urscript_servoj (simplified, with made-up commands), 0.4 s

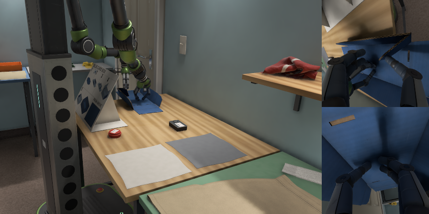R joints -46 27 36 -41 -39 -77, 498 185 22, 4 37 -93, -92 37 11, 16, tips 0 -17 145, 12 15 146, -12 17 146. L joints 15 4 81 -5 -80 -135, 438 271 81, -27 -47 -84, 43 72 -54, 45, tips 0 31 145, 12 -30 147, -12 -30 147. Torso joints 782. Base. Camera -481 -1243 537, 60 74 -32, 78 -62 3
right: servoj([-0.7942, 0.4692, 0.6276, -0.7103, -0.6873, -1.3485])
right: rq_move(222)
right: set_thumb([0.000, -0.017, 0.145])
right: set_index([0.012, 0.015, 0.146])
right: set_middle([-0.012, 0.017, 0.146])
left: servoj([0.2593, 0.0703, 1.4165, -0.0898, -1.3957, -2.3500])
left: rq_move(165)
left: set_thumb([0.000, 0.031, 0.145])
left: set_index([0.012, -0.030, 0.147])
left: set_middle([-0.012, -0.030, 0.147])
set_torso([0.782])
set_base([0.000, 0.000, 0.0000])

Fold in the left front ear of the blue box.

right: servoj([-0.7930, 0.4879, 0.5615, -0.7253, -0.6603, -1.3205])
right: rq_move(199)
right: set_thumb([0.000, -0.025, 0.148])
right: set_index([0.012, 0.021, 0.148])
left: servoj([0.3083, 0.1521, 1.3343, -0.1170, -1.3703, -2.2791])
left: set_index([0.012, -0.031, 0.147])
set_torso([0.781])
set_base([0.000, 0.000, 0.0001])
